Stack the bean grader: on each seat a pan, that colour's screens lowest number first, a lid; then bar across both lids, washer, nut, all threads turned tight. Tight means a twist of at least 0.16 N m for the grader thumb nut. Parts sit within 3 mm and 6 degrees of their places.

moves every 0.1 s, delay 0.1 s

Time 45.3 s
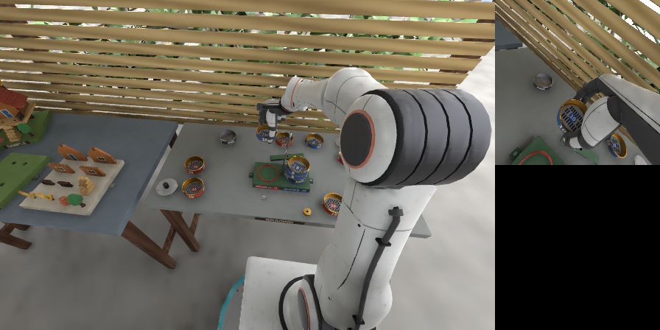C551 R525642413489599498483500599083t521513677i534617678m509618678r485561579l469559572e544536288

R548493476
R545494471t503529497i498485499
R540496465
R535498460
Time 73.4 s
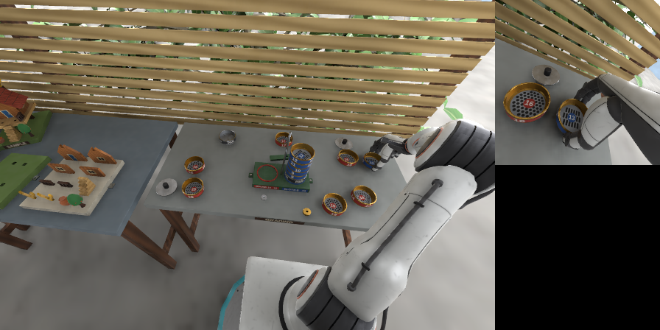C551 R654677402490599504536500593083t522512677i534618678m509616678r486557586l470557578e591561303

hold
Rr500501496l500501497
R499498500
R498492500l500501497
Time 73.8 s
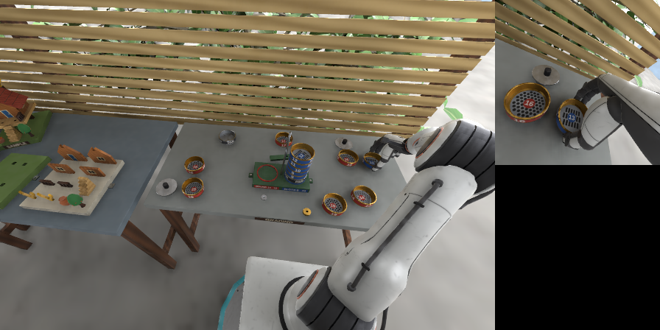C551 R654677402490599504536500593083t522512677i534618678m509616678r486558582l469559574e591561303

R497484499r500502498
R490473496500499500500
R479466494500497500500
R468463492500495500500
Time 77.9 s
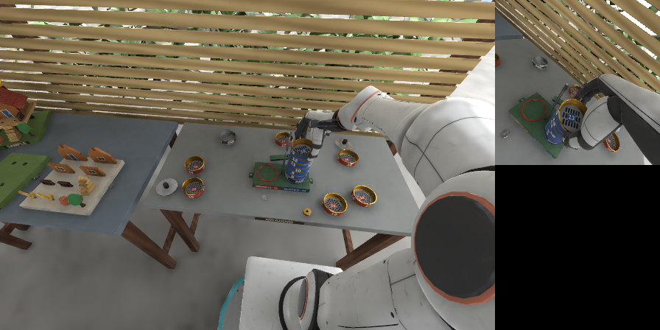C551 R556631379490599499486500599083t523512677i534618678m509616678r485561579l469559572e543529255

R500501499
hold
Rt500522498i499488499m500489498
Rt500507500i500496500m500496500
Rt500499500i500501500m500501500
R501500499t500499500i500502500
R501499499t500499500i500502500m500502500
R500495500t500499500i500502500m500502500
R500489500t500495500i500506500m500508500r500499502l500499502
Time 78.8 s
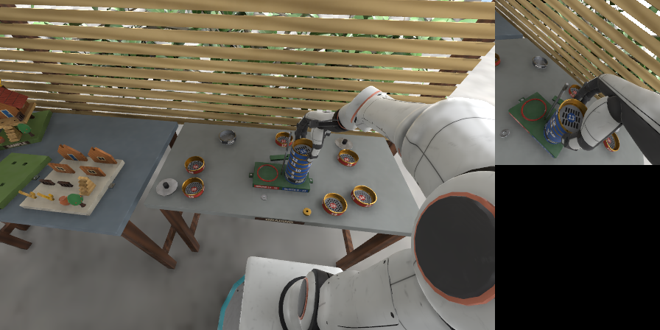C551 R556631379490599499486500599088t523509677i534620678m509618678r485561579l469559572e543529255

R500485499t499493500i500507500m500510500
R500486499t499496500m500507500r500497509l500499506
R500491500t499500500r500498506l501497509
hold
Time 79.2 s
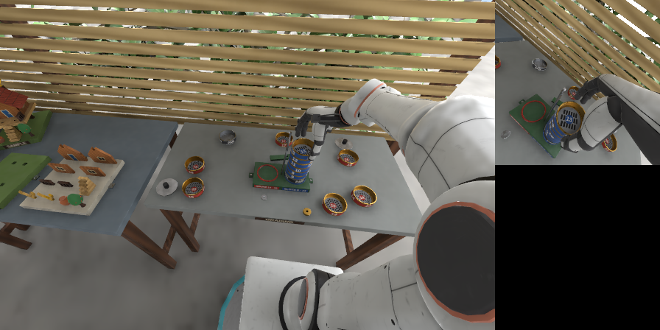C551 R556626379490599499486500599102t522504677i534627678m509627678r486559583l468558575e543529253

Rr500498505l501500504
Rl501500503
R501499499t500503500i499497500m500497500r500500506l501499503
R507499500t500508500i499491500m500492500l501499502
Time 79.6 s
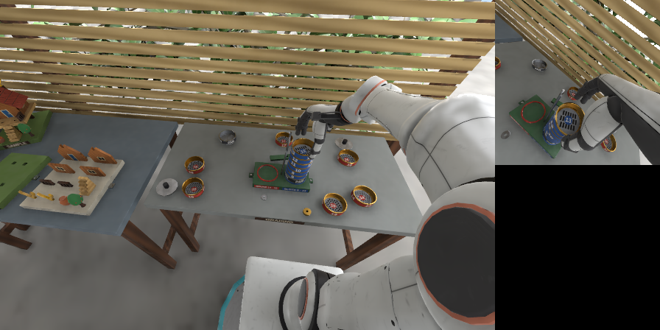C551 R556625379490599499486500599100t522505677i534627678m509627678r486556590l469557582e543529253

R514499503500501500500t500512500i500488500m500488500
R526500508500502500500t499511500i500488500m500488500
R536502513500504499500t499510500i500488500m500488500
R542509519500506499500t500510500i500488500m500487500
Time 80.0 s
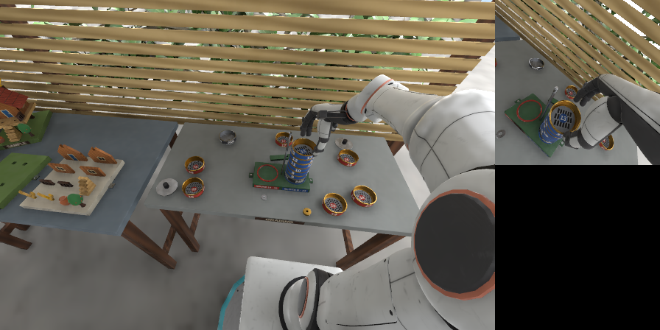C551 R562625381490599499488500599078t522516677i534615678m509616678r486557594l470555585e544529257

R542515524500507499500t500509500i500488500m500487500
R539520527500508498500t500509500i500494500m500494500
R537522529500509497500t500510500i500495500m500494500
R536523530501510497500t500501500i500498500m500497500
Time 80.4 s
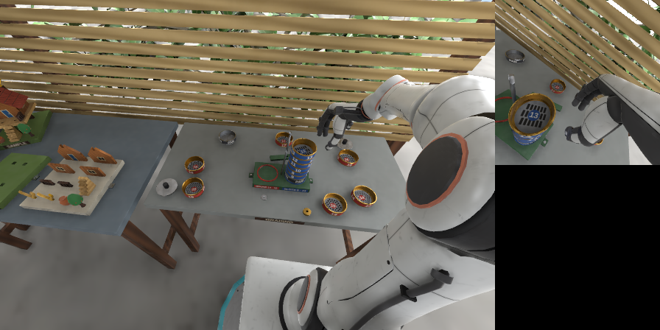C551 R579631391490600499497501600052t521527677i534601678m509601678r486557594l470555585e550531270

R535523530501510496500t501508498i500493499m500492498r500500497l500500498
R534524530501510496500t500503500i500498500m500499500r500500501l501500500
R534524531501510496500t500506499i500498499m500497499r500500499
R535524531501510497500t501513498i499495499m500495499r500501497l500501497
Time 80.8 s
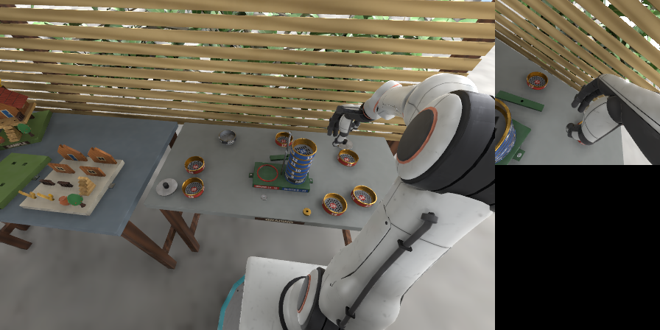C551 R595641404494600499512502599039t522535676i534596678m509595677r486557592l470556584e558536285

R534523530502510497500t500499500i500501500m500501500r500500501l500500501
R533523530502510496500t499497501m500504501r500500502l500500501
R533524531501510496500
R533523531501510497500
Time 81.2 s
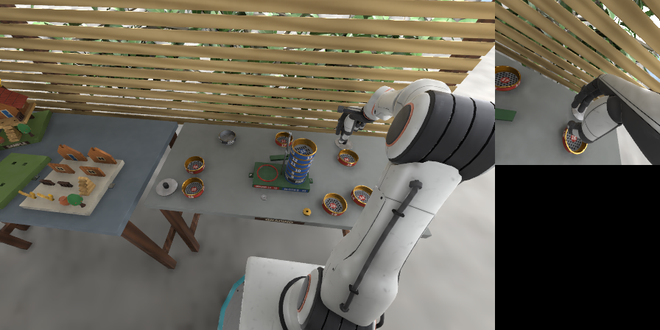C551 R610652417497600499526501597036t522538676i533596677m509595677r486557593l470556584e566545300

R533523530501510498500t500499500
R529520527501508498500
R524516522501507498500
R516511515502505498500
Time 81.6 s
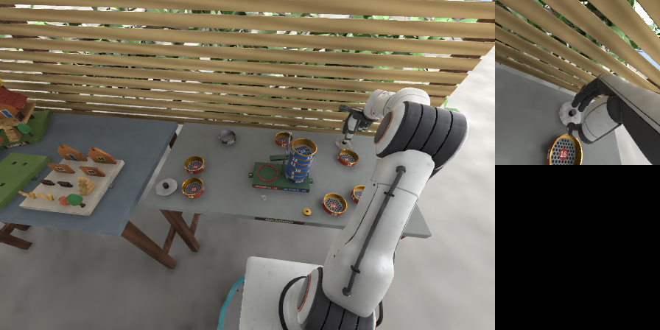C551 R624663430498600498539502592040t521536676i533597678m509597678r486557594l470556585e573558312

R509506509502503498500
R504501505
hold
hold
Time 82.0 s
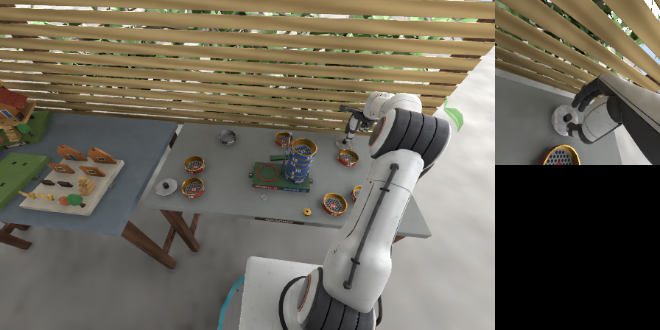C551 R630666434499600499544501590040t521536676i534597678m509598678r486557594l470556585e576563317

R499499499
hold
hold
R499498499
R498498499
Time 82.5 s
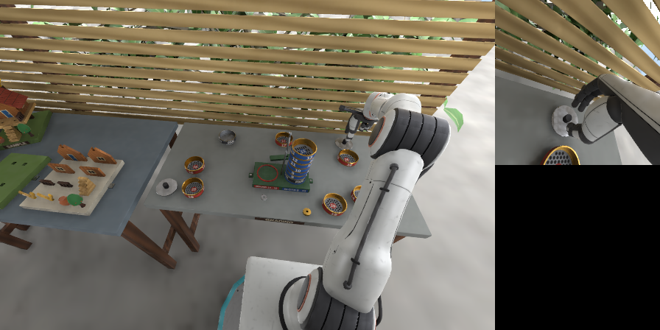C551 R630666435500600500544500590040t521536676i534597678m509598678r486557594l470556585e576563317

hold
hold
hold
R499505499t500504500i500497500m500495500
R499512499
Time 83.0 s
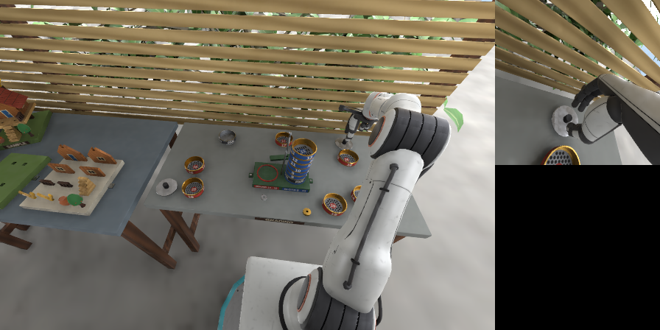C551 R629666435500600500544500590040t521536676i534597678m509598678r486557594l470556585e575563317

R498518499t500504500i500496500m500495500
R498519499t500504500i500497500m500495500
R499515499i500496500m500495500
R500509499t500503500i500496500m500495500
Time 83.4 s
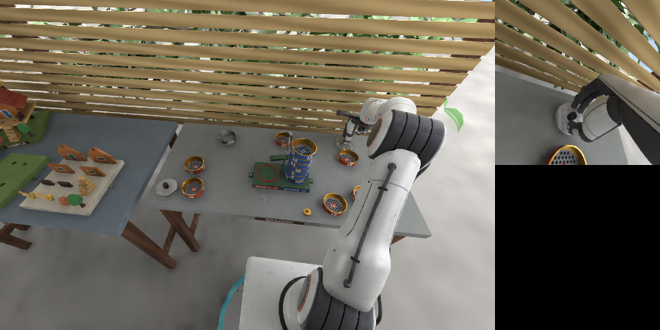C551 R629673435500600500544500590030t521540676i534593678m509591678r486557594l470556585e576565318

R500503500t500503500i500496500m500495499
Rt500504500i500496500m500495499
R499499499i500496500m500495500
Rt500504500i500496500m500496500
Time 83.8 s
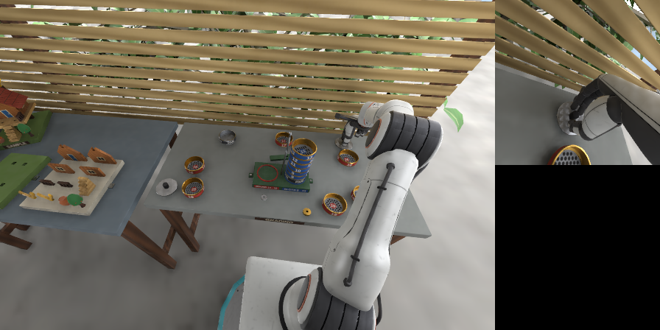C551 R629676435500600500544500590021t522544676i534588678m509585678r486557594l470556585e576566319

Rt500504500i500496500m500496500
Ri500496500m500499500
Rt500499500i500496500
Rt500504499i500499500m500498499
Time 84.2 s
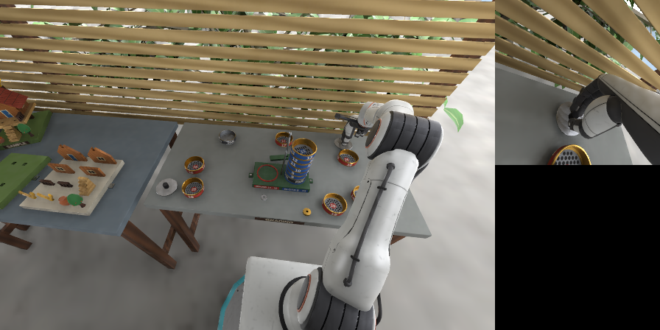C551 R629676435500600500544500590014t522547677i534584678m509582678r486557594l470556585e576566319

R500498499t500510497i499497499m500495498r500500497l500500497
R500493499t501514496i499497498m500494497r500500496l501500496
R499485499i499496498r500500496l501501496
R493473495500499500500t501513497i499494498m500493497r500500496l501501496
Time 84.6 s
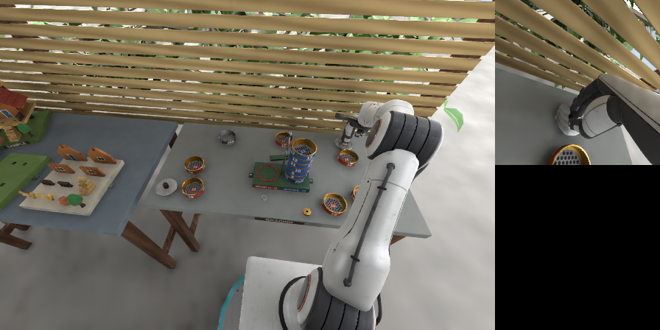C551 R629675434500600500544500590012t522548676i534583678m509581678r486557591l470556582e576566319

R486464490500498500500r500500496
R479460484500497500500t501514496i499493498m499492497r500501496l501501497
R473462479500496500500t501516495i498492497m499491496r500501496l500501497
R469465475499495500500r500501496l500501497
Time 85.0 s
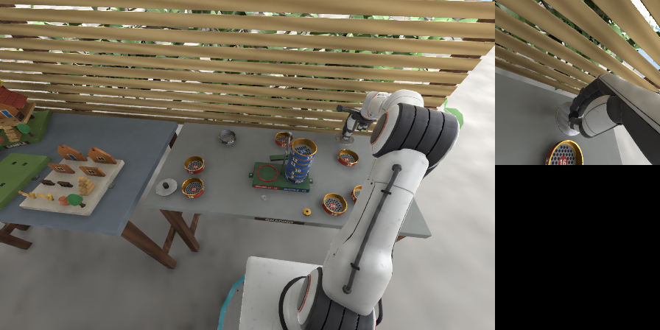C551 R623662431500600501541499591011t522549676i534583678m509581678r486557587l470557578e572557312

R468467474499495500500r500501496l500501497
R467468474499495501500r499501496l500501497
R466468472499495501500
R467469472499495501500m500492497r499502498l500501498
